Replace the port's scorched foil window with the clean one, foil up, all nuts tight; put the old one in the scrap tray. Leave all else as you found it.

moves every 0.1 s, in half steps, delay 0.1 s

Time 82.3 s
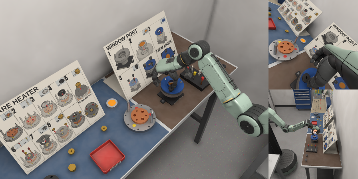C549 R539723455500600500407500538055t506509648i530584650m508584650r487548580e617698385

R514500463498514501500t523528499
R526498475498514501500t527527499
R533500490500514500500t529527497
R526502504500512500500t516523495
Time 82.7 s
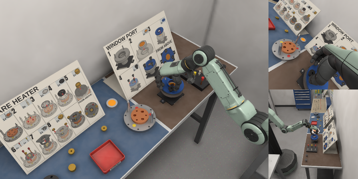C549 R544723449500600500411500546040t516524649i530584650m508584650r487548580e621703380

R516502511
R510500509500504500500t501503499
Rt498499501
R503500503t493496502
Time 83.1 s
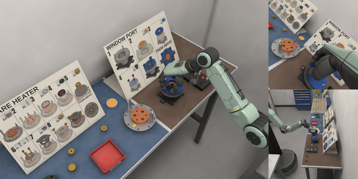C549 R547723450500600500414500550021t534544645i530584650m508584650r487548580e623704378

Rt490493503
R502502504t491490502
Rt489491502
R501500502t490493501
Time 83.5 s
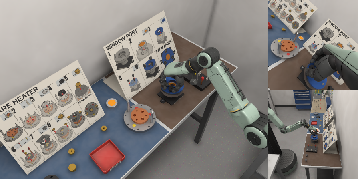C549 R547723450500600500414500551029t527536648i530584650m508584650r487548580e623704378

R495500502t494495501
R487500506t499497500
R489500505t501499500
hold
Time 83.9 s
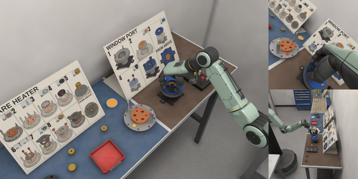C549 R546723451500600500414500551036t518528649i530584650m508584650r487548580e623703379

hold
R497484499
R499472498t501503499
R505474498t501504499
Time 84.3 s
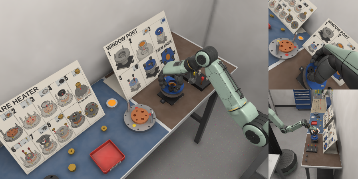C549 R546722451500600500414500551038t519526649i530584650m508584650r487548580e622703379

R511484495t501501500
R509490496t500499500
R506496499
hold
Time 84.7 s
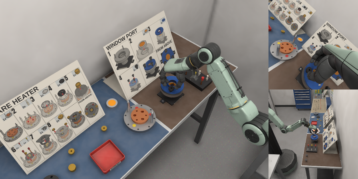C549 R547718450500600500414500551035t520529648i530584650m508584650r487548580e622703380

hold
hold
R500510500
R499520498
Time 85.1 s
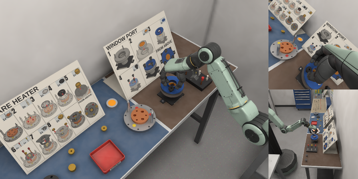C549 R548718451500600500414500551036t520528648i530584650m508584650r487548580e622703380

R499524498
R499520498
R499512498
R500504500
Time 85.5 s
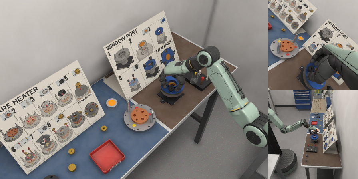C549 R547722450500600500414500551036t520528648i530584650m508584650r487548580e623704378

hold
hold
hold
R492502521
R484502542
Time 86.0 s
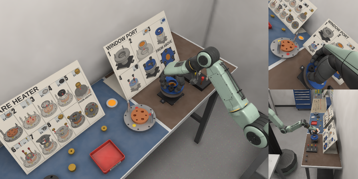C549 R547723450500600500414500551036t520528648i530584650m508584650r487548580e623704378

R472500541
R464500527t500505500
R458500503t502508500
R459498481t504508500
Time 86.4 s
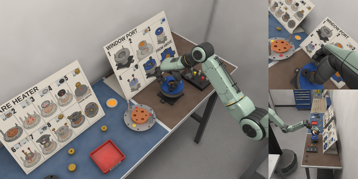C549 R543723458500600500414500551041t516523649i530584650m508583650r487548580e619700384

R475498463t506506500
R493500455t507501500
R516502462500500500500t505497501
R531500476t502496501
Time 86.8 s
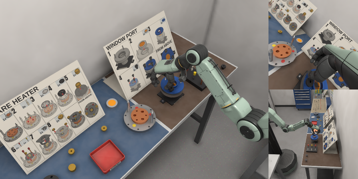C549 R537723454500600500414500551031t519534648i530584650m508583650r487548580e617700382

R539500498t499496501
R536500517t497496500
R523500533t494496500
R508500542t492498499
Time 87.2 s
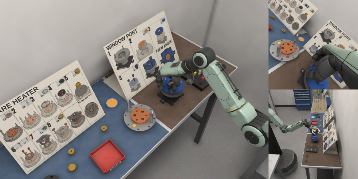C549 R544723450500600500414500551035t526529649i530584650m508583650r487548580e621703379

R485500541t491503499
R467500530t494507499
R459498505t498509499
R460498483t502507499
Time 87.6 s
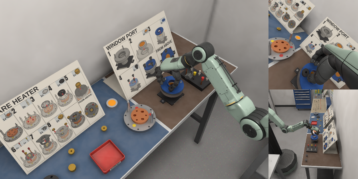C549 R543723458500600499414500551040t515524649i530584650m508583650r487548580e619700384

R474498466t503504499
R492498458t508502500
R516500462t508497501
R530502474t505494502
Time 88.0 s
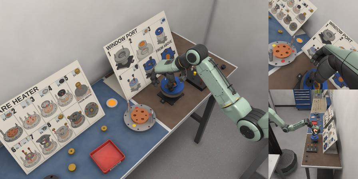C549 R537723453500600500414500551028t516536647i530584650m508583650r487548580e617700382

R540502496t502490503
R539500518t499491502
R526500534t496492501
R508500542t493496500
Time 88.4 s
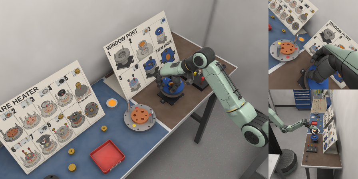C549 R544723450500600500414500551036t526529649i530584650m508583650r487548580e621703379

R485500540t493502500
R468498527t494506499
R459498505t498509499
R458498484t502511499
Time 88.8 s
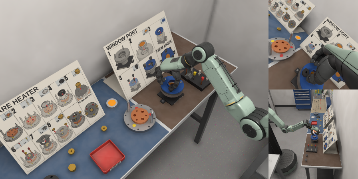C549 R543723458500600499414500551045t516520650i530584650m508583650r487548580e619700384

R472498466t506509499
R490498457t509506500
R513500459t510499501
R533502470t506495501
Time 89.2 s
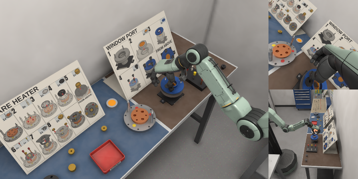C549 R537722453500600500414500550029t516536647i530584650m508584650r487548580e617700382

R546502491t503494501
R547504508t500494501
R533504510t498495501
R513500505t497497501
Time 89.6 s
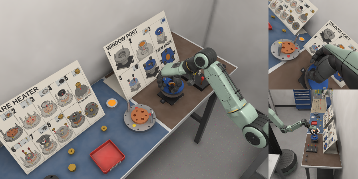C549 R546723449500600500414500551034t523530648i530584650m508583650r487548580e622704378

R503500501t497499500
Rt498501500
hold
hold
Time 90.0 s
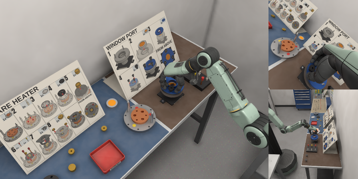C549 R547723450500600500414500551037t520528649i530584650m508583650r487548580e623704378

R493496523
R484494544
R473496543
R465498529
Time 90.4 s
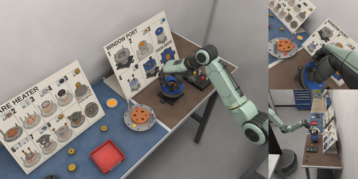C549 R546723455500600500414500551040t520524650i530584650m508583650r487548580e621702382

R458498503t501507499
R459498481t503507499
R475500463
R492498453t507501500
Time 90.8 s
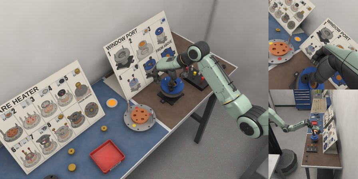C549 R539722457501600500414501551035t514530648i530584650m508583650r487548580e617699385

R515500460t505497501
R533502475t503496501
R541500499t500495501
R539500518
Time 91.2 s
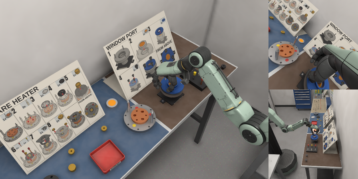C549 R540722449500600500414500551032t523532648i530584650m508583650r487548580e619702379

R523500533t495496500
R506500543t493499500
R485500540t493503499
R466500528t495507499
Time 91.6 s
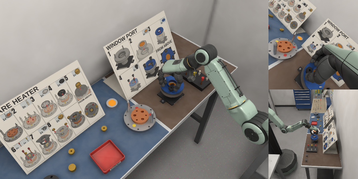C549 R546722454500600500414500551043t522522649i530584650m508583650r487548580e621702382

R459500505t499508499
R458498484t502507499
R473498464t504505500
R491498456t506501500
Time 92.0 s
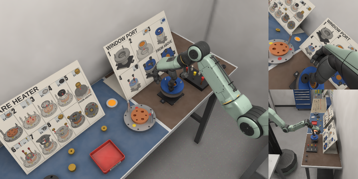C549 R539722457500600500414500551034t513530648i530584650m508583650r487548580e617699385

R516500462t505497501
R533502475t504494501
R547502492t502491502
R553500507t499491502
